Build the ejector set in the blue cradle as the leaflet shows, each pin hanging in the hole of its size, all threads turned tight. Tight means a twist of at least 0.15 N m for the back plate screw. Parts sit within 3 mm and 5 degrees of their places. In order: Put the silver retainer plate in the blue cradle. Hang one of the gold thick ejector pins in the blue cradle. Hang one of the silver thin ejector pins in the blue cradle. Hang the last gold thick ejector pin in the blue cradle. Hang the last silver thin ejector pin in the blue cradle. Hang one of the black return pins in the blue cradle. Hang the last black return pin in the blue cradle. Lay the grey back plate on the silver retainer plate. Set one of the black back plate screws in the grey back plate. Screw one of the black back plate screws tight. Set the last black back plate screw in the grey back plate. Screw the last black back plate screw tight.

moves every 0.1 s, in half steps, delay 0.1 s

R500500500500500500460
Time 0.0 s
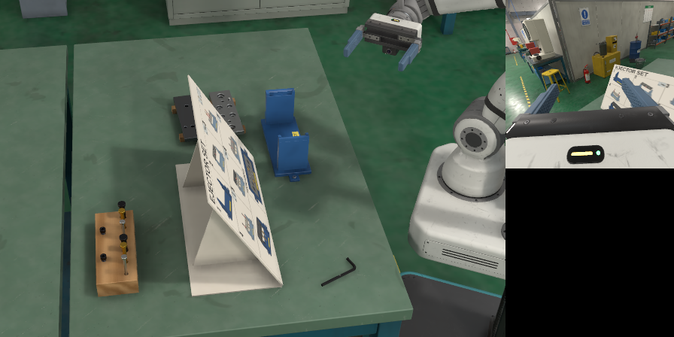C542 R563743611451507413413505549110e663707612

R497502502500502500460
R492504506500506500460
R484508512500514497466
R473514520499524496500
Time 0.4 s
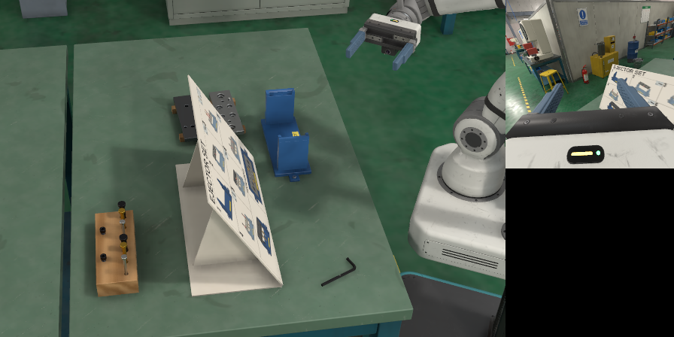C542 R562744612448507415415505552089e663707612

R463520527498532494500
R454526536498536491500
R451530541497538490500
R449532542496538488500
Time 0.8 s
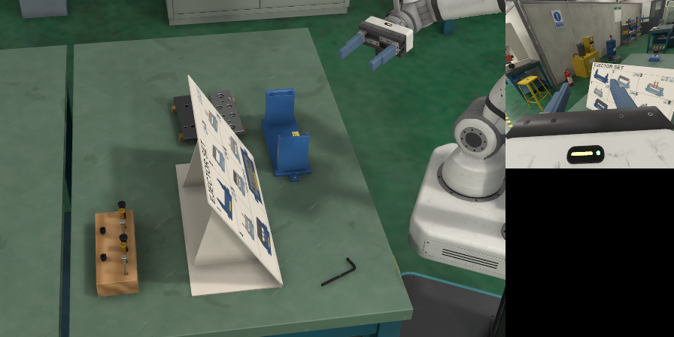C542 R554748618431509428429510570068e665708610

R448534544495538486500
R446534545495538484500
R446536547497538482500
R446538547497538482500
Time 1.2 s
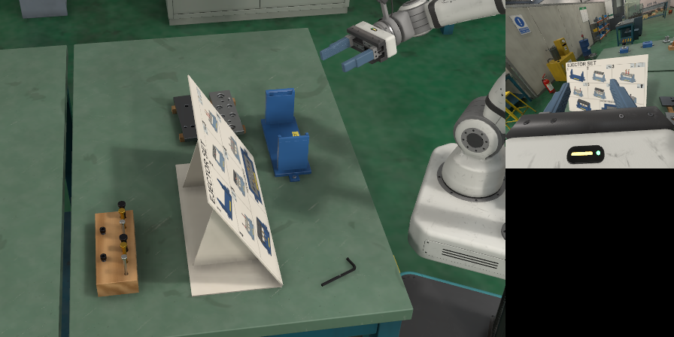C542 R543755627416515448451519585068e665707613

R446538547496536481500
R447538549495536479500
R447538549495536479500
R447538549496536478500
